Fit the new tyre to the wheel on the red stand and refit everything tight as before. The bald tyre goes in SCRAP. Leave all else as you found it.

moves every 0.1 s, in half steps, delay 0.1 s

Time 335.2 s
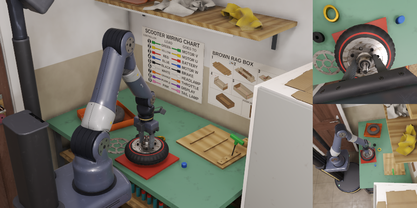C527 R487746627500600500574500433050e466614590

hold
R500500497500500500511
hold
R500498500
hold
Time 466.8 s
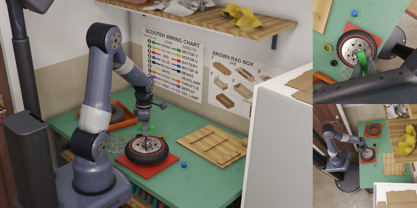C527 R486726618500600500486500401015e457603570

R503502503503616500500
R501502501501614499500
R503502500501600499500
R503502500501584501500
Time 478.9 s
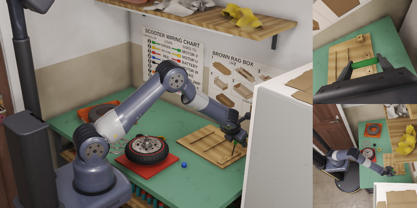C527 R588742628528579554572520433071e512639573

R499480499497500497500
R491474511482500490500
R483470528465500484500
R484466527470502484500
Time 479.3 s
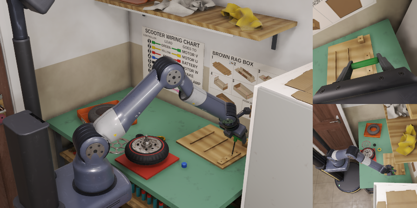C527 R587738630532582547573510432071e509636574

R494468511
R499480499497500500500
hold
hold
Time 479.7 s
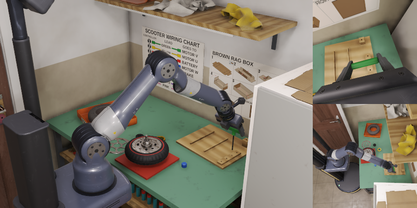C527 R586733632536585538573500431071e504632578

R507496510
R520492523
R535486539500504500500
R546480550500506500500
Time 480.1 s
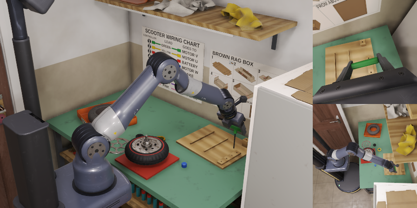C527 R589732636536585538572500431071e505633579

R556476563499510501500
R559474566499510501500
R554478561499508499500
R545486549499506499500
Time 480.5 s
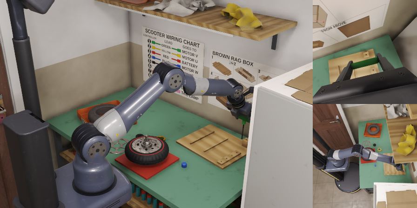C527 R601728650537586534568500427071e510645586

R528494531
R515502516
R506502506
R501500501
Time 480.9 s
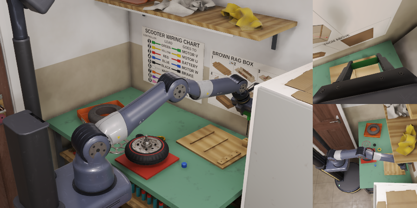C527 R607728656538586533566499425071e514658591

hold
hold
R497510497503500500500
R496520496
R499524496501502499500
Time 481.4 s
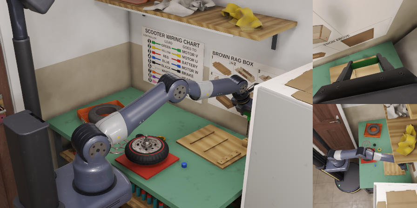C527 R606729656538586534566500425071e514659591

R499522499
R497520500
R499512499
R499506499
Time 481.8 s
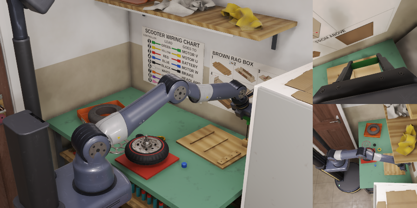C527 R606734656539586534566500425071e514660592

hold
R499498499
hold
R499498499
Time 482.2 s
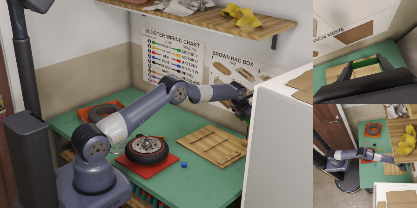C527 R606735656539586534566500425071e515660592

R499504499
R500510500
R500522500
R499532499
R499530499
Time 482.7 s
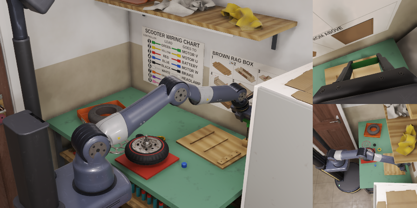C527 R607738656539586534566500425071e515662592

R499518499
hold
hold
R500498500
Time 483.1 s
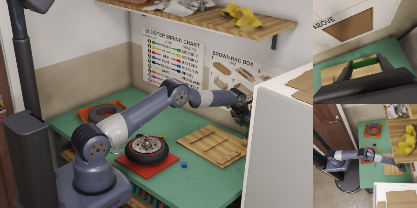C527 R606743656539586534566500425071e516664592

hold
hold
R499500499
R499502499
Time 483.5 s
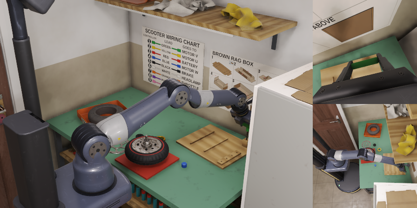C527 R607743656539586534566500425071e516665592

hold
hold
R499500499500500500515
hold
R499498499
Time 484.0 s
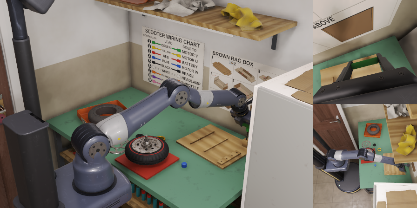C527 R606743656539586534566500425075e516665592

hold
R499496499
hold
hold
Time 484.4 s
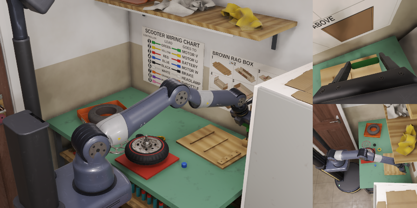C527 R606743656539586534566500425086e516665592

hold
R499478499
R499456499
R496440499
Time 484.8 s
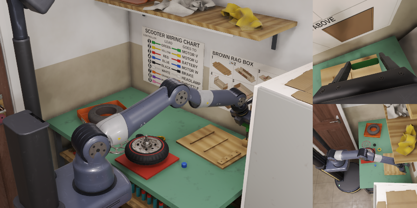C527 R607742656539586534566500425086e515664592

R487434498500498500500
R460444500499496501500
R432460499496496501500
R402478500493496501500
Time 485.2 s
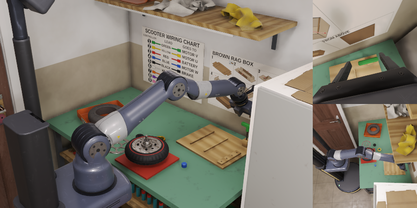C527 R603729656538586534567500426086e512654591

R381492501493494501500
R373502501491490503500
R374506503490488504500
R371510503487488507500
